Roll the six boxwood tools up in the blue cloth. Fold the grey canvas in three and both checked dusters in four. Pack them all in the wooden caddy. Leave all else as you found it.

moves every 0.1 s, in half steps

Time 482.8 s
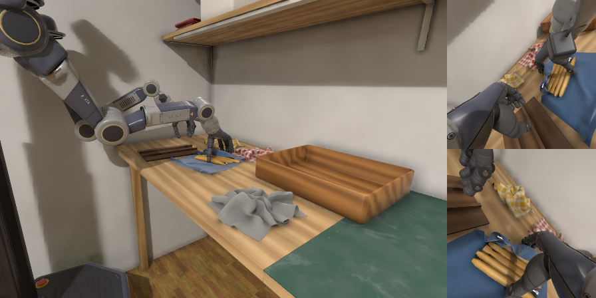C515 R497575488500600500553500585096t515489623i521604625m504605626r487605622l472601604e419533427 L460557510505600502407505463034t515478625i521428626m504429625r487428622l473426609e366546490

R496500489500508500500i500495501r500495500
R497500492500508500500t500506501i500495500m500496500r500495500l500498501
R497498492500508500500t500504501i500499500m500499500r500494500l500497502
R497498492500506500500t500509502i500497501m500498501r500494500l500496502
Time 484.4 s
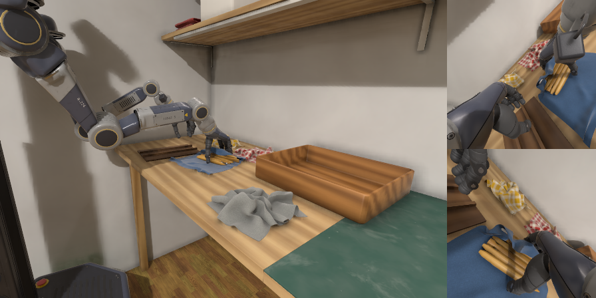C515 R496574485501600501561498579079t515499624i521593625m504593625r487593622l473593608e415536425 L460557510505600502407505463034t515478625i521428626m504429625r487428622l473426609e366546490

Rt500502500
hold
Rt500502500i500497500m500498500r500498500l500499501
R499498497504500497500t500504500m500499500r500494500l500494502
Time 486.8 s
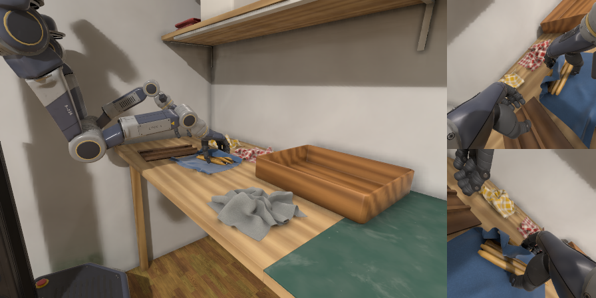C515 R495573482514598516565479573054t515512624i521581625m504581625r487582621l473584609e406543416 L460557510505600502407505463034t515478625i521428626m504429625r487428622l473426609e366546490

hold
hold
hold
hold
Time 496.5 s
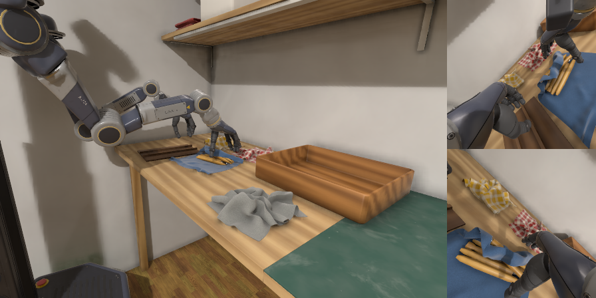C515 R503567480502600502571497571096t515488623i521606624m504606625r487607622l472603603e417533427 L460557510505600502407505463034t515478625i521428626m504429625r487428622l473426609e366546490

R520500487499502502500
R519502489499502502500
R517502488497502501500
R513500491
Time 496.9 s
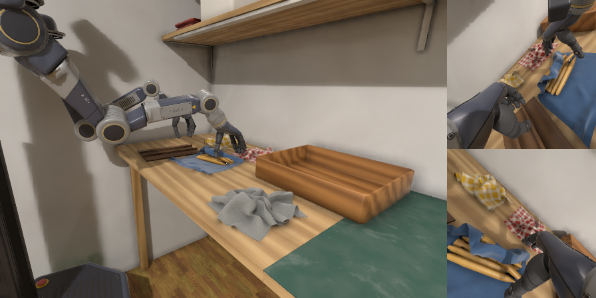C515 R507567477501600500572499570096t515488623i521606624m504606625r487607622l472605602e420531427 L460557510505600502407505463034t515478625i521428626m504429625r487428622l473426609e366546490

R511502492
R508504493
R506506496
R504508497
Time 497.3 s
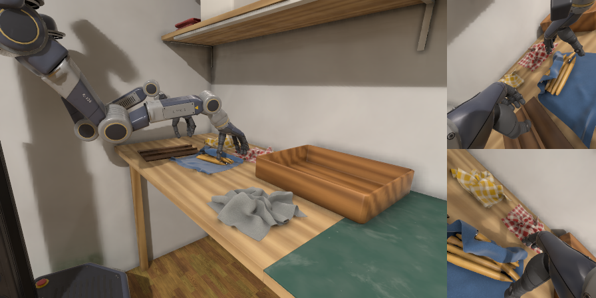C515 R510568476501600500572499570096t515488623i521606624m504606625r487607622l472605602e422531427 L460557510505600502407505463034t515478625i521428626m504429625r487428622l473426609e366546490

R501512498499500502500
R501516498
R501516498
R501516498
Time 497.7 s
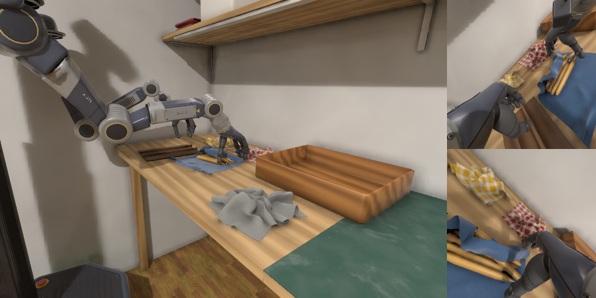C515 R510572476500600500572500570096t515488623i521606624m504606625r487607622l472605602e423531426 L460557510505600502407505463034t515478625i521428626m504429625r487428622l473426609e366546490

R501514498
R499510497
R499504497
hold
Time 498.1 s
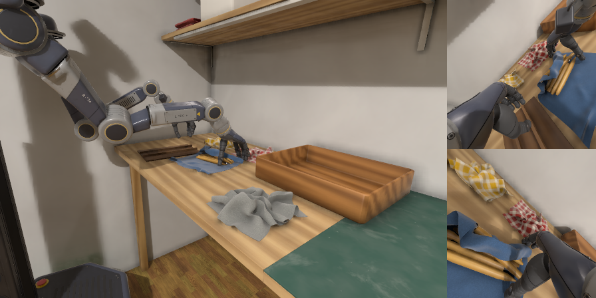C515 R511574476500600500572500570096t515488623i521606624m504606625r487607622l472605602e423531426 L460557510505600502407505463034t515478625i521428626m504429625r487428622l473426609e366546490

R498500499
hold
hold
R494498495t500503501i500497501m500497500r500497500l500498501
R488498492t500505502i500496502m500496500r500496500l500497502
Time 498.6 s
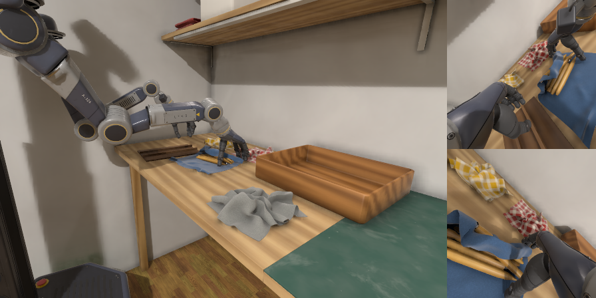C515 R510575475500600500572500570096t515489623i521605625m504605625r487605622l472603603e423531426 L460557510505600502407505463034t515478625i521428626m504429625r487428622l473426609e366546490

R486498491i500496501m500495500r500495500l500497502
R491498491t500505502m500501500r500495500l500496502
R493498492t500508502i500498501m500501500
R494498495t500504500i500498499m500495500r500495500l500497501
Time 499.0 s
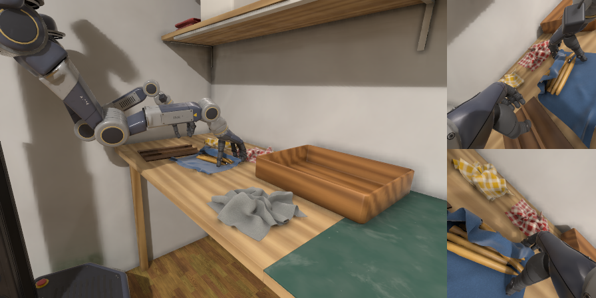C515 R508575474500600500572500570091t515495625i521598627m504603626r487600622l472599605e421533425 L460557510505600502407505463034t515478625i521428626m504429625r487428622l473426609e366546490

R494498495i500496499m500496500r500495500l500500501
R494500495t500503499i500497499m500492500r500495500l500498501
R495500493t500501499i500498499r500495500l500495502
R495498493501500498500t500503500i500497500m500492500r500495500
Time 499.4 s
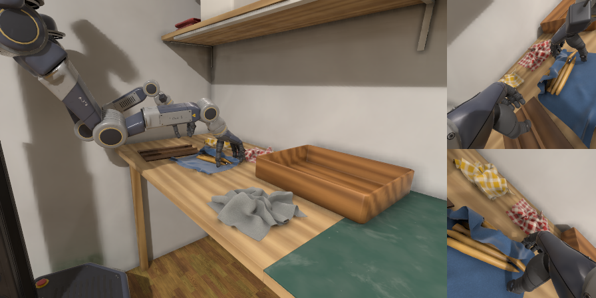C515 R507575473500600500572500570080t515500625i521594625m504595625r487593622l473593608e420534424 L460557510505600502407505463034t515478625i521428626m504429625r487428622l473426609e366546490

R492496494504500497500t500503500i500496500m500495500r500495500l500496502
R492496494504500495500t500504500i500495500m500495500r500495500l499497501
R494496495505500494500i500496500m500495500r500496500
R492496494509500491500t500503500i500496500m500495500r500495500l500496500
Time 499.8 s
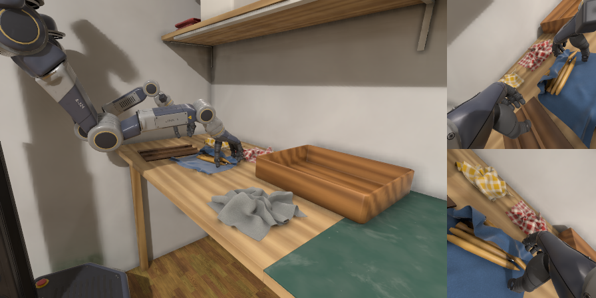C515 R506574472504600504572495570070t515504625i521589625m504588625r487587622l472588609e417536422 L460557510505600502407505463034t515478625i521428626m504429625r487428622l473426609e366546490

R493490492512500490500t500503500i500495500m500495500
R491488491512500490500t500503500m500495500r500496500l500497500
R491486491509500491500t500503500i500495500m500496500
R491486491506500492500t500504500i500495500m500496500r500497500l500497500
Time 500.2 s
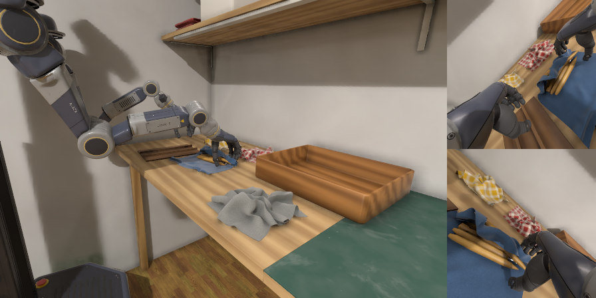C515 R505571470512599511571484569061t515507625i521583625m504583626r487583622l472585609e412540418 L460557510505600502407505463034t515478625i521428626m504429625r487428622l473426609e366546490

R488488492504500495500
R486492491t500504500
R487492489499500502500t500504500
R484494488496500505500t500500499r500498500l500499500e493500505
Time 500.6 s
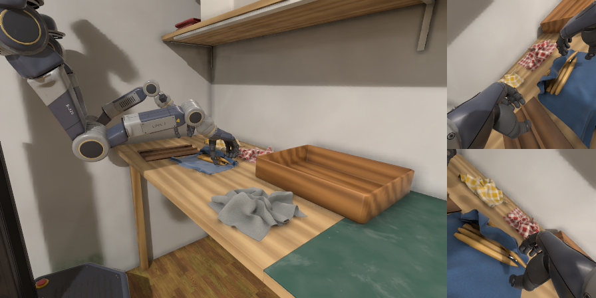C515 R503570469512598512571483569055t515511625i521580625m504581626r487581622l473583609e409542416 L460557510505600502407505463034t515478625i521428626m504429625r487428622l473426609e366546490

R482496487495500506500t500504500i500496500m500497500r500493500l500494500
R481496489496500505500t500502500i501500500m500499500r500499500l500501500
R489498490496500503500i500501500r500502500l500502500
Ri500502500
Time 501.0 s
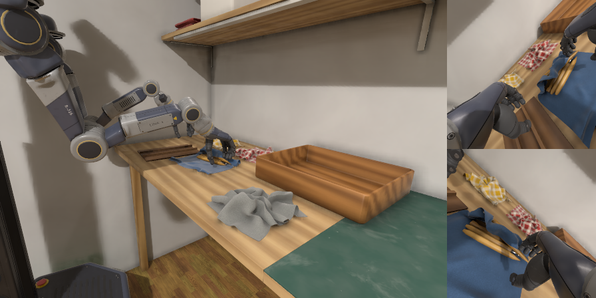C515 R499569466509599509571487569051t515513625i521580625m504580626r487580622l473582609e408542416 L460557510505600502407505463034t515478625i521428626m504429625r487428622l473426609e366546490

hold
hold
R499492497t500504500i500497500m500497500r500497500l500497500 L494500495
R497484496499498502500i500498500m500499500r500493500l500494500 L489500490500504500500
R496480494t500508499i500496499m500497499l500494500 L486498487499506502500
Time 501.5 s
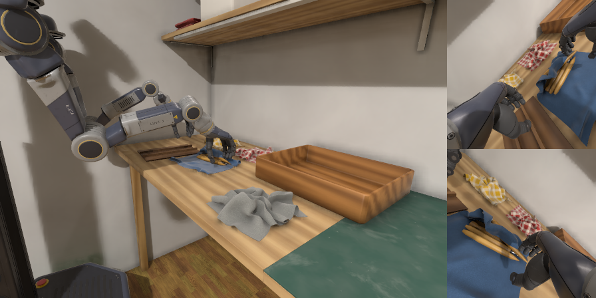C515 R499569466509599508571488569049t515515625i521579625m504579626r487579622l473581609e409542417 L459557509505600502407505463034t515478625i521428626m504429625r487428622l473426609e365547489

R497478492496498503500t500501500i500499500m500499500l500496500 L484498488499506502500
R498480490496496503500t500505500i500497500m500497500r500496500l500496500 L482500487499506502500
R496482489496496503500t500502500i500497500m500496500 L483500485501506503500
R494484484498496504500t500503500i500495500m500495500r500498500 L483498485501506503500
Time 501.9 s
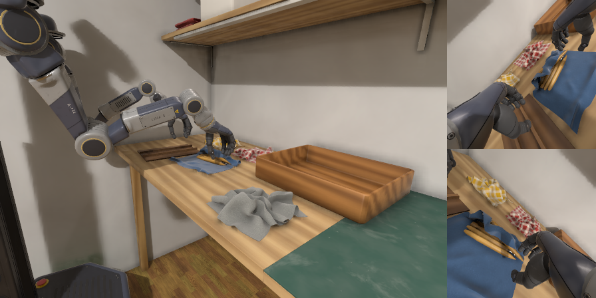C515 R499564464506600506569491572040t515521624i521575625m504575625r487572622l473574609e410541418 L455557506503600501405504468034t515478625i521428626m504429625r487428622l473426609e363547489

R494486475499494502500i500499500m500499500 L483500485499506502500
R491488464497492501500t500506499i500497500m500499500 L483502485500506500500
R488490456496492503500t500501500i501500500 L481502484500506500500
R487490449496492503500t500504500i500497500m500498500 L481502484499506502500
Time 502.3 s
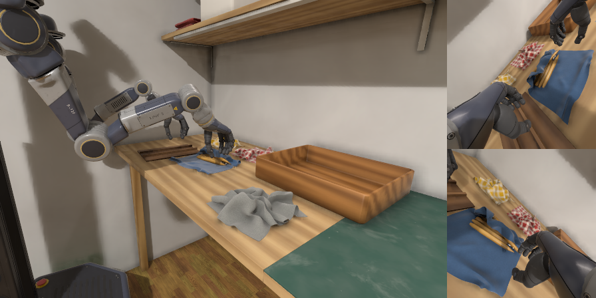C515 R497561457504600505566494575033t515525624i521572625m504573625r487572622l473574609e411542416 L452557503503600501404503473034t515478625i521428626m504429625r487428622l473426609e360548487

R485490444496490503500t500498500i500499500 L481502484499506502500
R484492441498490504500 L483502485500506500500
R485492444498490504500 L483502485500504500500
R486492446497492501500 L484502488500504500500
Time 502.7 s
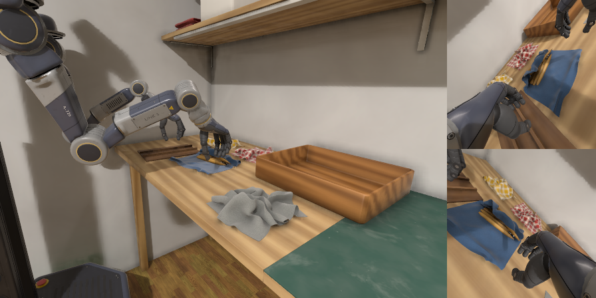C515 R494560445502600503560496580033t515523624i521571625m504571625r487572622l473574609e412543412 L448558500502600501403502477034t515478625i521428626m504429625r487428622l473426609e357549486

R488494452497492501500 L486502489499504502500
R490494462 L489502490
R492496471499496502500 L493502492500502500500
R494498486 L495500496
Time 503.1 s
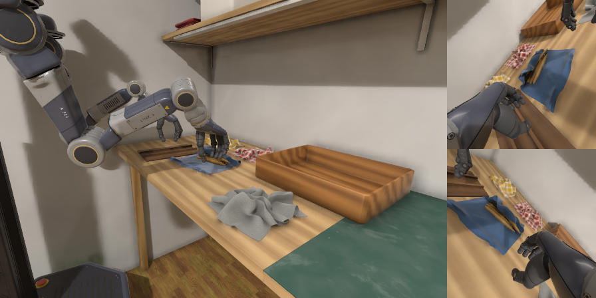C515 R492559436501600502556497583034t515523624i521571625m504571625r487572622l473574609e412544409 L446559498502600500402502479034t515478625i521428626m504429625r487428622l473426609e355550485

R498498495
hold
hold
R497504510498490499500t500499500i500501500r500501500l500501500 L502504492500506500500r500499500
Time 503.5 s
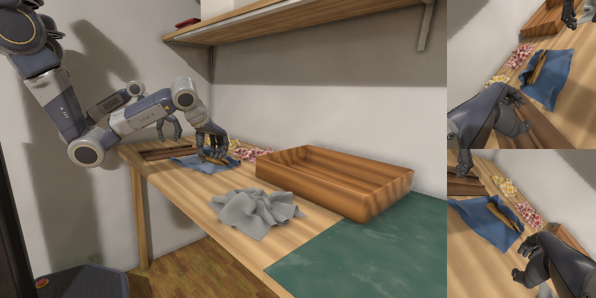C515 R492559435501600502556498583034t515523624i521571625m504571625r487572622l473574609e412544409 L446559498502600500402502479034t515478625i521428626m504429625r487428622l473426609e355550485

R496510522498480499500 L507510481500512500500
R496514531500474500500 L512516475500514500500
R495516538500470500500 L515518469500518500500
R496518540500468500500e518486518 L516518468500520500500
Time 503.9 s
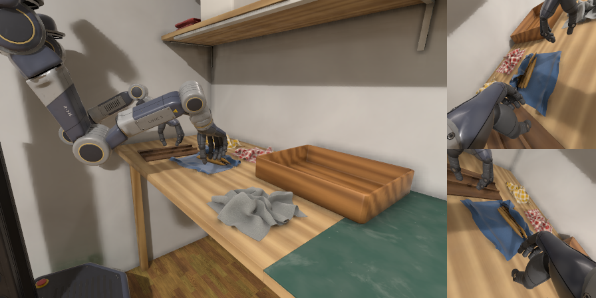C515 R491562443501600501537499593035t515522624i521572625m504571625r487573622l473574609e415543411 L449562492501600500400501492034t515478625i521428626m504429625r487427622l473426609e355550485

R496520540500466500500 L516520468500518500500
R495520538500468500500 L515520469500518500500
R496520531500472500500 L513520473500516500500
R498518523500480500500 L508518479500512500500
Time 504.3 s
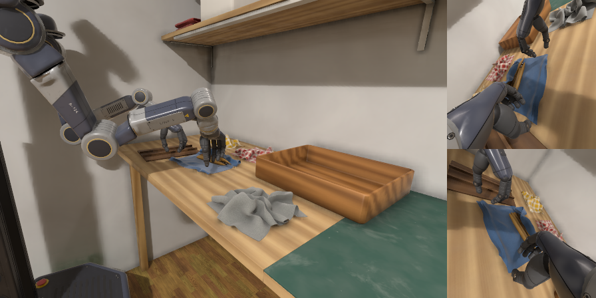C515 R491567451500600501514499599035t515522624i521572625m504571625r487573622l473574609e419540414 L452567485501600500400501505034t515478625i521428626m504429625r487427622l473426609e356549485

R497516516500488500500 L504516487500508500500
R497516507500494500500 L501516494
R497516501 L499516497
R498516499 L498516499
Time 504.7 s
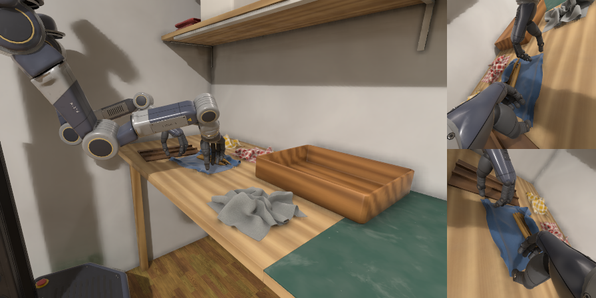C515 R490571452500600501510499599035t515522624i521572625m504571625r487573622l473574609e419540414 L453571484501600500400501507034t515478625i521428626m504429625r487427622l473426609e355549485

R498516499 L497516501
R498514499 L497516501
R498512499 L498514499
R498510499 L498510499
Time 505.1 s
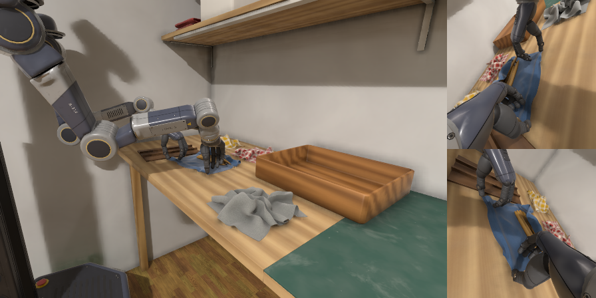C515 R490574452500600501511499599035t515522624i521572625m504571625r487573622l473574609e418540413 L453574484501600500400501507034t515478625i521428626m504429625r487427622l473426609e354550484

R498508499 L500506500
hold
L498500499
Rt500500501
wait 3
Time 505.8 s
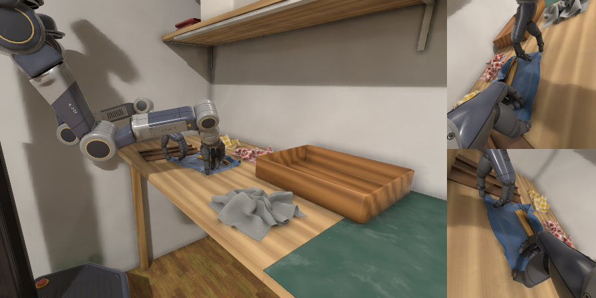C515 R490575452500600501511499599035t515522625i521572625m504571625r487573622l473574609e418541413 L453575484501600500400501507034t515478625i521428626m504429625r487427622l473426609e354550484

R498502499503500499500 L498500499
hold
R498502499
hold
Rt499499499 L500500500t501501500
Rt499505499i500496500m500496500r500496500l500496500 Lt501496500i500505500m500504500r500505500l500503500
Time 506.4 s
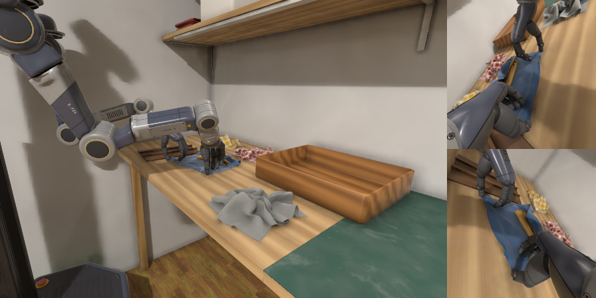C515 R490575452500600502511498599035t515522625i521572625m504571625r487573622l473574609e418541412 L453575484501600500400501507034t515478624i521428626m504429625r487427622l473426609e354550484

R499502502m500495500r500495500l500495500 L500500500t500495500i500506500m500505500l500504500
R498500504t500504500i500496500m500495500r500495500 L503500499i500506500m500505500r500506500l500504500
R499500506t500503500i500496500m500495500r500495500l500495500 L505500498t500495500i500506500m500505500r500506500l500505500
R499500506t501503500i500496500m500495500r500495500l500495500 L505500498t500495500i500506500m500505500r500506500l500505500
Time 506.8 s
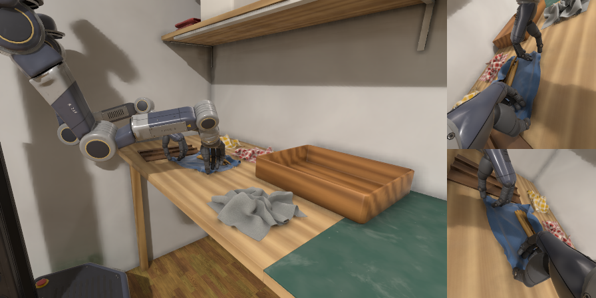C515 R490575453500600502511498599026t515526624i521568625m504566625r487567622l473570609e418541413 L453575484501600500400501507025t515474625i521434626m504434625r487433622l473430609e354549484

R499500506i500496500m500495500r500495500l500495500 L504500500t500495500i500506500m500505500r500506500l500505500
R499500506t500503500i500496500m500495500r500495500l500495500 L504500500t500495500i500506500m500505500r500506500l500506500
Rt500503500i500496500m500495500r500495500l500495500 L503500499t500495500i500506500m500505500r500506500l500506500
R498500504t500503500i500495500m500495500r500495500l500495500 L504500497t500495500i500507500m500505500r500506500l500506500
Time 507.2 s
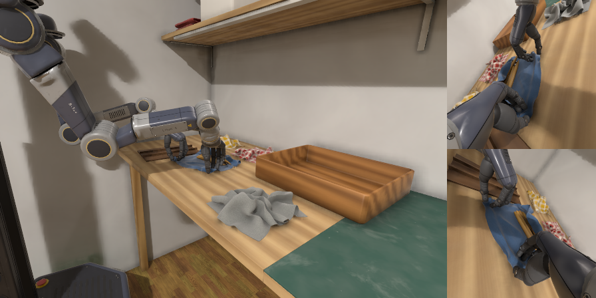C515 R491575454500600502511498599018t515528624i521563625m504560625r487561622l473563609e418540413 L455575484501600500400501507013t515468625i521441626m504440625r487441622l472437610e355549485

R499500506t500504500i500495500m500495500r500495500l500495500 L505500498t500495500i500507500m500505500r500506500l500506500
R499500506t500504500i500495500m500495500r500495500l500495500 L504500500t500494500i500507499m500505500r500506500l500506500
R499500506t500504500i500495500m500495500r500494500l500495500 L504500500t500494500i500507498m500505500r500506500l500506500
R499500506t500504500i500495500m500495500r500494500l500495500 L503500499t500494500m500506500r500506499l500506500
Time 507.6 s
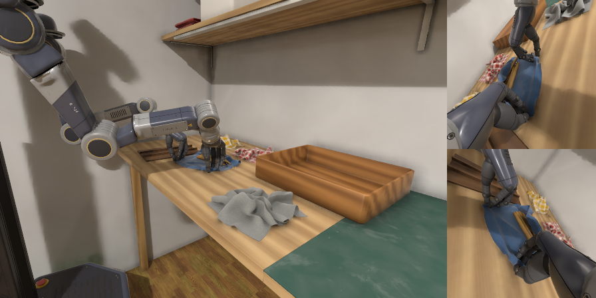C515 R491575456500600502511498599007t515533624i521556625m504553626r487554622l473556609e419540414 L456575484501600500400501507000t515462625i521450625m504446626r487449622l472445610e357549485

Rt500504500i500495500m500495500r500494500l500495500 Lt500493499m500506500l500506500
Rt500505501i500495500m500495500r500495500l500495500 L500502500t500492499m500506499
Rt500505500i500494499l500496500 Li500499500m500501499
Rt500507500l500497500 Lt501486495i499505498m500504498
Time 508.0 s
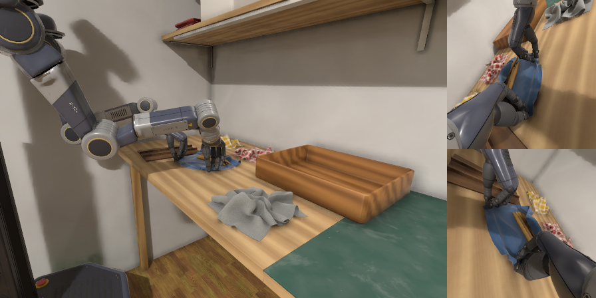C515 R491575456500600502510498599000t515535625i521552626m504549626r487548622l472551609e419540414 L456575484501600500400501507000t515460626i521451625m504451626r487453621l472451610e357549485

Rt500508499 Lt503475489i499512495m501506496
Rt501515495i499493497m500495497 Lt504470485i498517493m501509496
Rt503526490i498486495m500492496 Lm501507496
R499500497t504533485i498481492m501489494 L498496499
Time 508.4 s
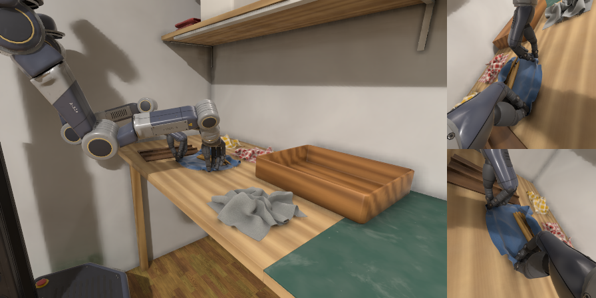C515 R491575456500600502510498599000t515537625i521551626m504549627r487547622l472549609e419540414 L456575484501600500400501507000t514453623i523450626m504454624r487453621l472451610e357549485

R500494496 L497490501
R502488496 L498484504
R504480497 L497480505
R502478496 L496480505
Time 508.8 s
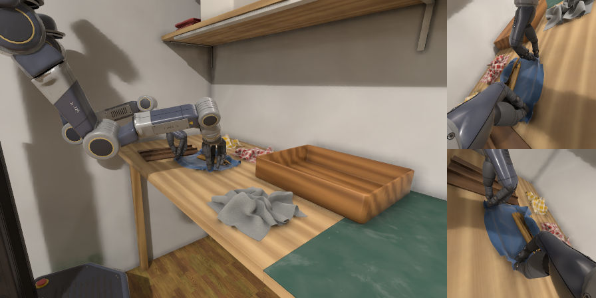C515 R491573456500600502511498599000t515536626i520549625m508550627r487547622l472549609e420539414 L456573485501600500400501507000t514452623i523450625m504454624r487453621l472451610e358549485

R502480496 L496482505
R502486496 L498486504
hold
Lt501504501i498499500m500496501r500496500l501496500
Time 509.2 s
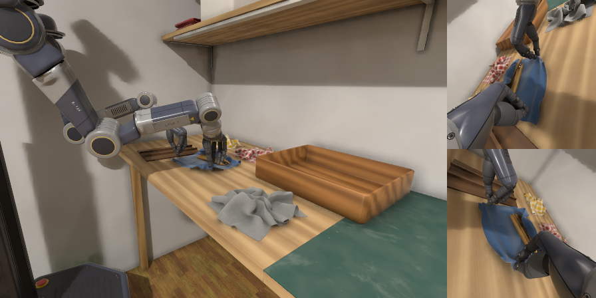C515 R492570455500600502511498599000t515536626i520549625m508550627r487547622l472549609e420539414 L456570486501600500400501507000t514452623i523450625m504454624r487453621l472451610e358549486

L498498499
hold
Lt501495498i500504499m500498501
Lt501497499i500503499m499498501
Lt500500499i500501499m499497501
Lt500502500i500501500
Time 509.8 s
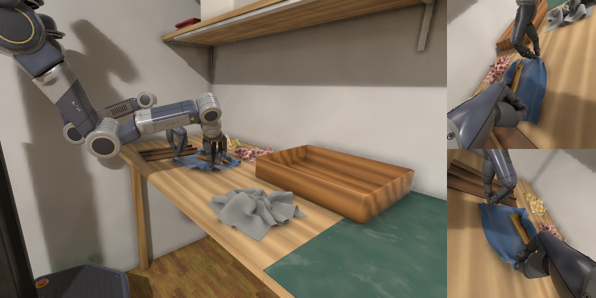C515 R492570455500600502511498599000t515537626i520549625m508550627r487547622l472549609e421539414 L456570486501600500400501507000t514455623i522449626m504452624r487449621l473447610e359549486

Li501500500m499496502
R498498499 Lt500500499
Lm500499501
Li500499500
Lt501497499i499500500m500501499
